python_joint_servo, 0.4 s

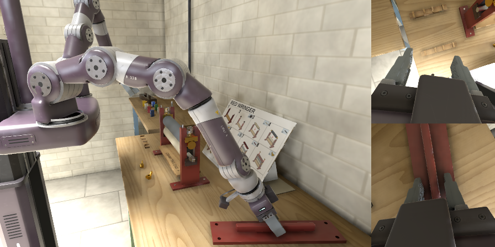R joints 31 75 12 63 -63 -8 53, 593 -471 32, 54 -17 -83, -32 -95 -1, 40. L joints 59 29 -9 136 -119 -38 42, 329 398 276, 49 -23 -84, -43 -90 0, 72. Torso joints 796. Base. Camera 184 -898 499, 31 90 -30, 95 -32 -1
right.servo_j([0.537, 1.308, 0.207, 1.106, -1.101, -0.147, 0.928])
right.gripper.move(0.040)
left.servo_j([1.027, 0.502, -0.165, 2.378, -2.074, -0.663, 0.734])
left.gripper.move(0.072)
torso.move(0.796)
base.move(0.000, 0.000, 0.000)

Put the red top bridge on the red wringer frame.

right.servo_j([0.537, 1.296, 0.208, 1.116, -1.101, -0.146, 0.928])
right.gripper.move(0.006)
